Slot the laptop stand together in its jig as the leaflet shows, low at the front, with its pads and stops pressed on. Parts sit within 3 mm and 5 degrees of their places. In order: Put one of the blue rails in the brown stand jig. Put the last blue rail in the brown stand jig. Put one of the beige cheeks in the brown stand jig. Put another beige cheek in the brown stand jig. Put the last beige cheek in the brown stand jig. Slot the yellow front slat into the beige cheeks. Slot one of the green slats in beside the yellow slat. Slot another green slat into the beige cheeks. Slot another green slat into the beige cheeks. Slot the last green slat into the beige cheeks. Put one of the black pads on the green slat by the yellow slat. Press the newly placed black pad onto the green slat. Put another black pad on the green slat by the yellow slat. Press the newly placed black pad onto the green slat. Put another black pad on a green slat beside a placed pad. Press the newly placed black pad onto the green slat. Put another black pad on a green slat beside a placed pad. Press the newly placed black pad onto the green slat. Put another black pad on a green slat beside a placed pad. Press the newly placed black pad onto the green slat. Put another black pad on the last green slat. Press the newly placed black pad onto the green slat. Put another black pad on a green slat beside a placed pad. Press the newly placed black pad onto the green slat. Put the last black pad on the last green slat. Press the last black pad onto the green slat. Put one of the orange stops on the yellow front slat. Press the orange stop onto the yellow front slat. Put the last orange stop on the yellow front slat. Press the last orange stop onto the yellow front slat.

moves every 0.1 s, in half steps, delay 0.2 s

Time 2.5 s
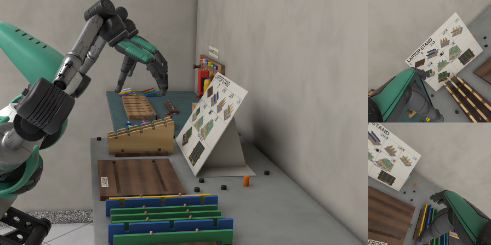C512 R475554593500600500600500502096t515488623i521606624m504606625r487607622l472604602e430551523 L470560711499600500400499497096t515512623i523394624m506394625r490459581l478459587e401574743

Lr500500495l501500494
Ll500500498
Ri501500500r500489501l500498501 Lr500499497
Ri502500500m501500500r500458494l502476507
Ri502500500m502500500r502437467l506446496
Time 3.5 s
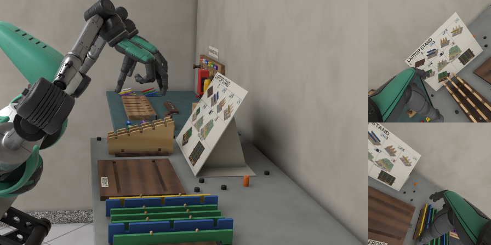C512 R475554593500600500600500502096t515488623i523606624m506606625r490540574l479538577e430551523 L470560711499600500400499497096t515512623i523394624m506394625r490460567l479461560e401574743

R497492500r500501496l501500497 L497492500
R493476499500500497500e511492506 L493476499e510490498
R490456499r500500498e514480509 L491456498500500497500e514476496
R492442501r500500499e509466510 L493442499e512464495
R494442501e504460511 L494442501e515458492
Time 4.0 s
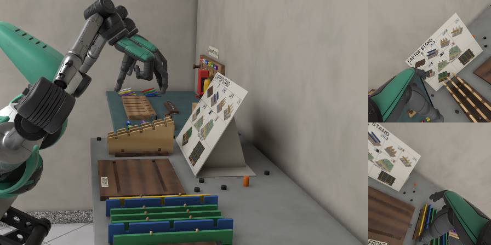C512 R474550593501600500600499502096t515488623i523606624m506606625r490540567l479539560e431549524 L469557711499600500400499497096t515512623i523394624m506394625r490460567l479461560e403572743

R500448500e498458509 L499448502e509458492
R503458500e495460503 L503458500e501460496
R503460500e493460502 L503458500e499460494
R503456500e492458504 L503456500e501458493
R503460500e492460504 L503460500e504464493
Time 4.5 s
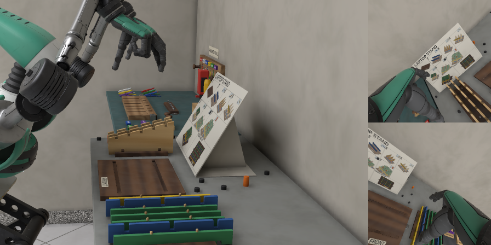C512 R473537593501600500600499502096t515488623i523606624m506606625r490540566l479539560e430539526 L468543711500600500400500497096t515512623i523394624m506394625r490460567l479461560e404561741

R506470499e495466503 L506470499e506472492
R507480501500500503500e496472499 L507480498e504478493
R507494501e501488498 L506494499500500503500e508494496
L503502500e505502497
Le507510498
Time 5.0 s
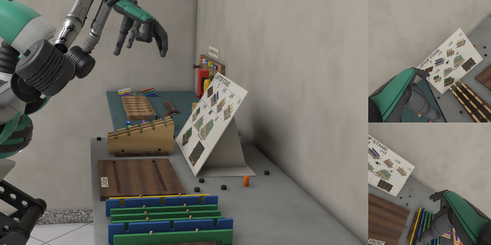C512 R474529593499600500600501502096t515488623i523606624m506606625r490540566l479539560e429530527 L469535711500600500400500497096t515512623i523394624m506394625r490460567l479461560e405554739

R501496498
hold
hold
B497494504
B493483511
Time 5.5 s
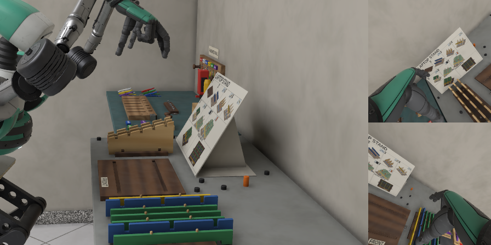C512 R475529593499600500600501502096t515488623i523606624m506606625r490540566l479539560e429531527 L470535711499600500400499497096t515512623i523394624m506394625r490460567l479461560e407555739

B489470520
B487460526
B485454529
B484452531
L502500501 B484455530
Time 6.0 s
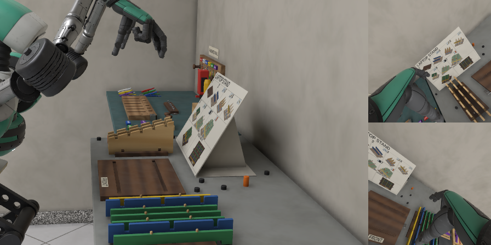C512 R472529587499600500600501508096t515488623i523606624m506606625r490540566l479539560e431531517 L460535705499600500400499491096t515512623i523394624m506394625r490460567l479461560e393555726

B486461526
B490471519
B494483511
hold
R502500510
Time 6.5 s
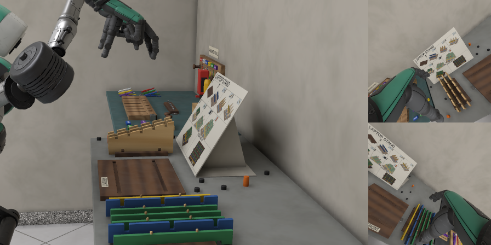C512 R468529577500600501599500517096t515488623i523606624m506606625r490540566l479539560e433531505 L445535693499600500402499482096t515512623i523394624m506394625r490460567l479461560e379555711

hold
hold
hold
hold
hold
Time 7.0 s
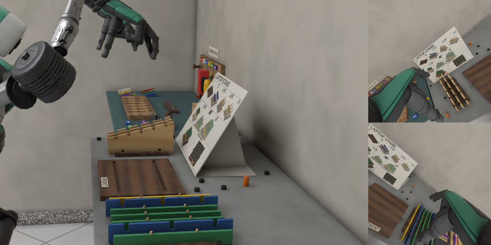C512 R468529578499600500598501517096t515488623i523606624m506606625r490540566l479539560e433531505 L445535694499600500402499482096t515512623i523394624m506394625r490460567l479461560e379555711

hold
R499496502t500502501i500495501m500498500 L499496502t500498501i501505501m500502500
R498494499t500507501i500489501m500492500e493490496 L498494499t500493501i501511501m500508500
R498494499t500511501i501486501m500488500 L498494499t500489501i500514501m500512500
Rt500512501i501488500m500488500 Lt500488501i500512500m500512500
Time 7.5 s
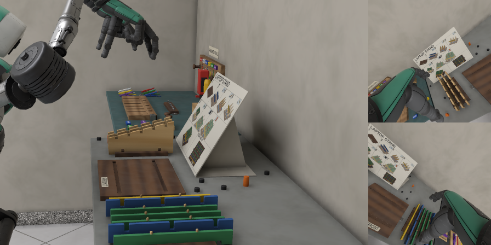C512 R468529578499600500598501517096t515489623i523602625m506605625r490540566l479539560e433530505 L445535693499600500402499482096t515511623i524398625m506395625r490460567l479461560e379555711

Rt500512500i500489500m500488500 Lt500488500i500511500m500512500
Rt500512500i500489500m500488500 Lt500488500i500511500m500512500
Rt500512500i500488500m500488500 Lt500488500i500512500m500512500
Rt500512500i500489500m500488500 Lt500488500i500512500m500512500
Rt500511500i500488500m500488500 Lt500489500i500512500m500512500
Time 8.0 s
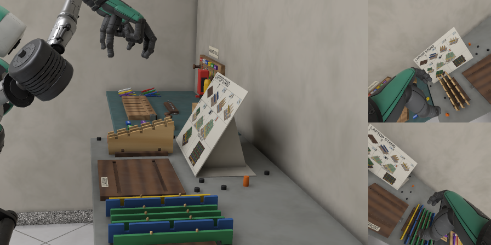C512 R468528578499600500598501517061t515508624i524582626m506586625r490540566l479539560e432530505 L445535693499600500402499482061t515492624i524418626m506415625r490460567l479461560e379555711

Rt500510500i500487500m500488500 Lt500490500i500513500m500512500
Rt500510500i500494500m500488500 Lt500490500i500506500m500512500
Rt500510500i500494500m500495500 Lt500490500i500505500m500505500
Rt500504500m500495500 Lt500496500m500505500
Rt500504500 Lt500496500
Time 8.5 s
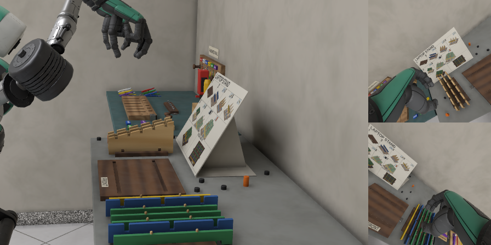C512 R468528578499600500598501517030t515522625i524566626m506569626r490540566l479539560e432530505 L445535693499600500402499482030t515478625i524434626m506432625r490460567l479461560e379555711

Rt500504499i500497499m500497499 Lt500496499i500503499m500503499r500500499
R500500503502498501500t501513497i499494498m500494498r500500498l500500498 Lt501486496i499507498m500506497r500500497l500499498
R502502507504496501500t500503499i500499499m500498499r500501500l500500499 Lt500497499i500502499m500502499r500500499l501500500
R504504514506494499500t500498501i500503501m500501501l500500501 Lt500493498i499503499m500504499r500500498l501500498
R505504519508492499500r500500501l500500501 Lt499506502i500496501m500497502r500500501l500500501
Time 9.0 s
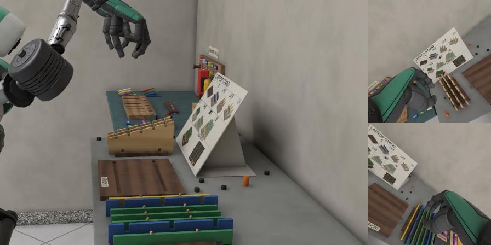C512 R468528578499600501598501518015t515532624i524561625m506562625r490540566l479539559e433530505 L445535693499600500402499482014t515468624i524439625m506438624r490459566l478461559e379555711

R504506527512490502500i500502501e503508497
R504506529514488502500e503508497
R505506535517486501500e502510494
R505506541522484502500e505514497
R504504545524482502500e508520496
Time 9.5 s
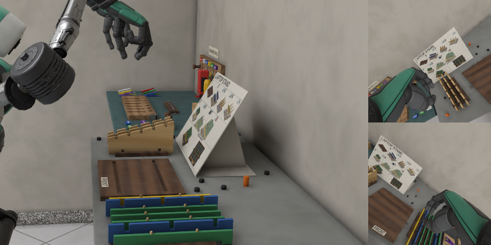C512 R469530585498599510596499526018t515530625i524563626m506563625r490540566l479539560e434532505 L445535693499600500402499482017t515469624i523437625m506437625r490459566l478461560e379555711

R503502549527480502500e510522498
R501498552531480503500e507520495
R498496556536480504500e507522495 L500500500e497498500
R498494556537480505500e506524492
R498484556541478503500e508528494
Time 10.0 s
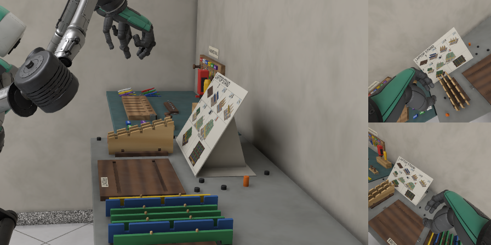C512 R470530598492594532591494541018t515530625i524563626m506563626r490540566l479539560e436537504 L445535693499600500402499482018t515470624i523437625m506437625r490459566l478461560e379555711

R496480554546480504500e508530494
R496474551549482507500e508534494
R497466547552482507500e506532492
R499458538555484506500e506536492
R503452531558488509500e505536491
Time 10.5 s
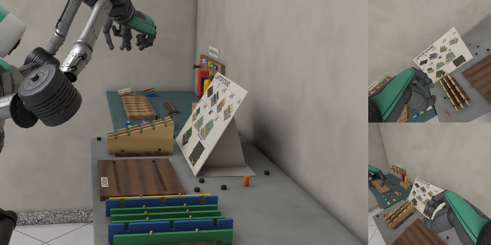C512 R469525613479575563583480552018t515530625i524563626m506563626r490540566l479539560e438544503 L446535693499600500402499482018t515470624i523437625m506437625r490459566l478461560e379554711

R509444520562490510500e505536494
R516444508564494511500e505540494
R525440495566498511500e504542493
R532438480569502514500e501540490
R542440465571506515500e501540493
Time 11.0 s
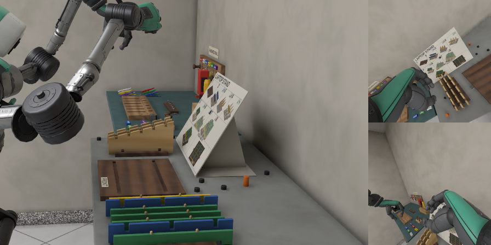C512 R470512620469537587581462545018t515530625i524563626m506563626r490540566l479539560e439552502 L445535693499600500402499482018t515470624i523437625m506437625r490459566l478461560e379554711

R551444449570510516500e499540492
R557454435571512518500e498542493
R556464424574514520500e497544495
R551478417575514523500e497550497
R545494412575516526500e497556503
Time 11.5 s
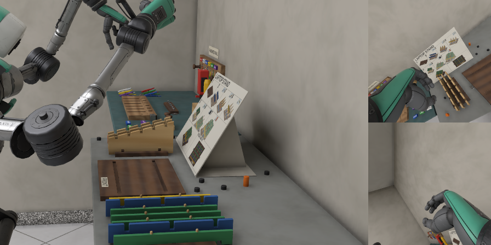C512 R481495610474476593588455513018t515530625i524563626m506563626r490540566l479539560e439562500 L445535693499600500402499482018t515470624i523437625m506437625r490459566l478461560e379555711

R534512409575514529500
R531528401577514533500
R531550393577516536500
R539574387576520543500
R558606384573524553500
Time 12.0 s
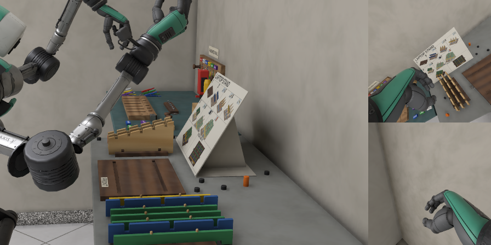C512 R494494583502416555596486475018t515530625i524563626m506563626r490540566l479539560e437579500 L445535693499600500402499482018t515470624i523437625m506437625r490459566l478461560e379554711

R583652387569526570500e487552513
R601692404560526587500e491536511
R596712429548524595500e495522509
R575716448539522597500e499514510
R546710460533518595500e499508507
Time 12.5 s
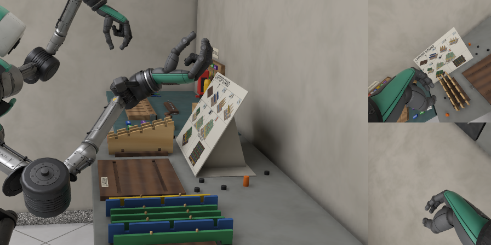C512 R516530553560420497574557465018t515530625i524563626m506563626r490540566l479539560e434591502 L445535693499600500402499482018t515470624i523437625m506437625r490459566l478461560e379554711

R520694473531514588500e502504504
R503666484533510577500e503494503
R497632495537510565500e507486501
R496596502546510551500e511476499
R495572512552510544500e511470496
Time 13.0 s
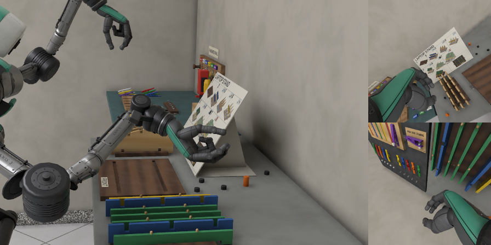C512 R525582544595487472508598482018t515530625i524563626m506563626r490540566l479539560e434591503 L446535693499600500402499482018t515470624i523437625m506437625r490459566l478461560e379554711

R494550516556514536500e511466493
R492536519558518533500e509464495
R486530520557520532500e508468494
R484518523554522532500e506466492
R480510525551522532500e505470494
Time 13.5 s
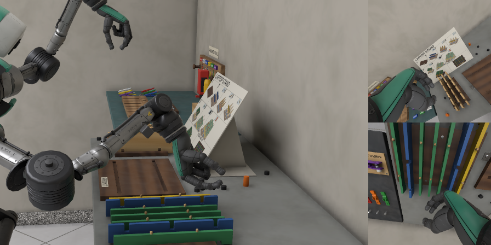C512 R523599547589531465477594524018t515530625i524563626m506563626r490540566l479539560e436585502 L445535693499600500402499482018t515470624i523437625m506437625r490459566l478461560e379554711

R480500525550524531500e505470494
R477492525547524531500e502472494
R477486525545524530500e502474494
R477480525543524530500e502474494
R478478523538522529500e501480496
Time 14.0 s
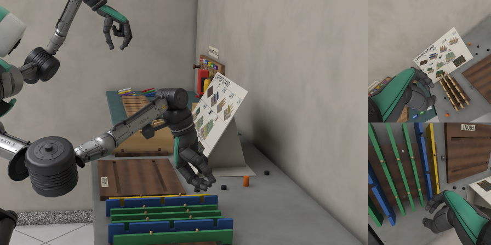C512 R517603553568567471465565567018t515530625i524563626m506563626r490540566l479539560e438577500 L445535693499600500402499482018t515470624i523437625m506437625r490459566l478461560e379554711

R479474522535522529500e501480496
R477476518533520530500e499482494
R475482511528520529500e498486493
R474486507524518530500e498488493
R471492504518516531500e497494495
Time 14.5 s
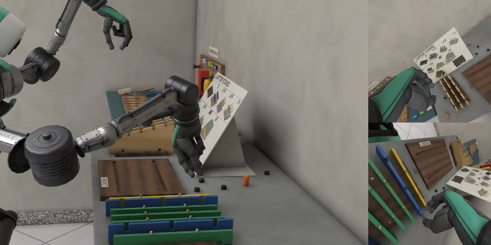C512 R510598560539591487469526592018t515530625i524563626m506563626r490540566l479539560e438571499 L445535693499600500402499482018t515470624i523437625m506437625r490459566l478461560e379554711

R472498500514514533500e498500496
R473498498511512530500e498500496
R474502497509510526500e498502496
R477498496506508521500
R483498496504506517500
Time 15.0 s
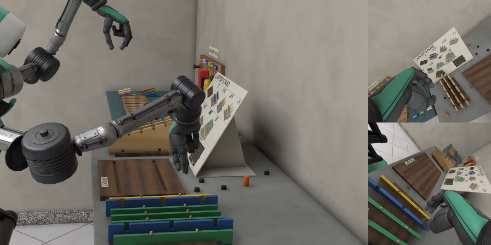C512 R502597561514599496477507597018t515530625i524563626m506563626r490540566l479539560e437570498 L445535693499600500402499482018t515470624i523437625m506437625r490459566l478461560e379555711

R487500497503504513500
R493500499502502507500
R497500500502500504500
hold
hold
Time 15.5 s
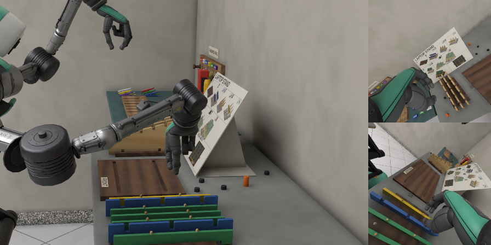C512 R498596560500600500482500598018t515530625i524563626m506563626r490540566l479539560e437571497 L446535693499600500402499482018t515470624i523437625m506437625r490459566l478461560e379554711

R497520495499502502500 L546522507502504488500e488506505
R495542491 L593546513504508477500e480520509
R495560491499502502500 L607560516504512470500e485536508
R498560493499500502500 L595556511503518469500
R497554495 L576556509502526470500
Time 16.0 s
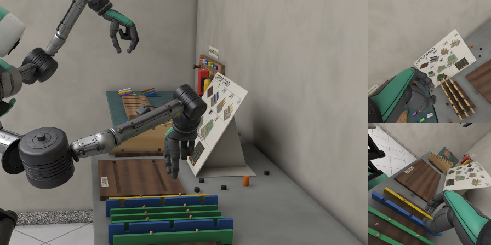C512 R497601559499600500483500598018t515530625i524563626m506563626r490540566l479539560e436572496 L455539695506600501401506485018t515470624i523437625m506437625r490459566l478461560e377556712

R497542497 L560552506500530472500
R497536497500502500500 L544552503498534475500
R498534499t500504500i500496500m500497500e495506496 L535552498497538479500
R498526499t500506500i500494500m500495500 L528550497497542485500
R500514500t500506500i500494500m500494500 L519548495497544487500
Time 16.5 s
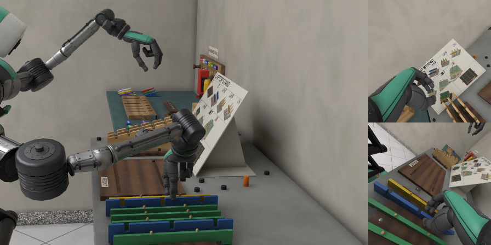C512 R497613558498600499483500599018t515530625i524563626m506563626r490540566l479539560e434577494 L474553696529596498405530507018t515470624i523437625m506437625r490459566l478461560e372565714

Rt500506500i500493500m500494500 L511548496498544493500
R500500500t500505500i500493500m500494500 L505548494500544497500
Rt500503499i500497499m500499499 L501546490502546501500
Rt500508497i499497498m500498498r500500498l500500499 L497546487502546504500
Rt501510496i498496497m500497497r500500497l501500497 L495542488505544507500
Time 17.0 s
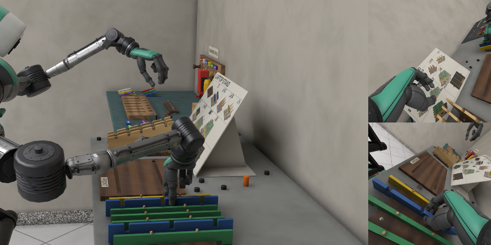C512 R496617558498600499483500599006t515535626i524556627m506556626r490540566l479539560e434578494 L479567694533593482419538545018t515470624i523437625m506437625r490459566l478461560e373572713

Rr500500497 L493542489508544509500
Rt501509497i499494498m500495498r500500497l501501497 L491540490511542509500
R500494500r500500497l501500497 L489540488512540510500
R498472499 L489540488515536510500
R498444499500504500500r500500497l500500498 L492538488515534510500
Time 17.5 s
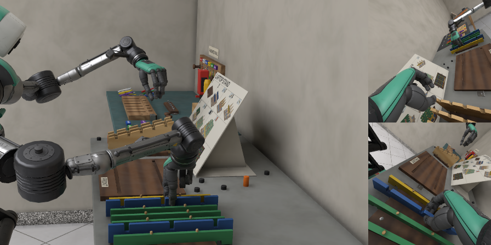C512 R496617558498600499483500599005t515537624i524556626m506557625r490540563l479539557e434578494 L477577692520595476439531572018t515470624i523437625m506437625r490459566l478461560e381574710

R495420496498522499500 L491536490518532510500
R491410498500544500500 L492534491518530510500
R487418515500556500500r500501498l500501498 L491534492518526507500
R485436540499558502500e488472480 L494534492516524506500
R485456568499558502500 L494534495515520504500
